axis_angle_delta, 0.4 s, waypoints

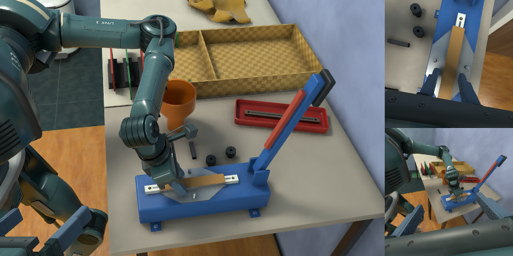R 301 -243 359, 20 90 -39, 93 -5 37, 110. L 451 35 85, 39 12 -91, 30 -95 0, 41. Base. Camera 517 -490 847, -6 67 -74, 99 13 4

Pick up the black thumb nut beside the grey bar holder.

right position: 0.0 0.0 0.0
left position: 0.7 1.6 2.4; rotation: -0.37 0.63 0.69 4.1
base: 0.0 0.0 0.0
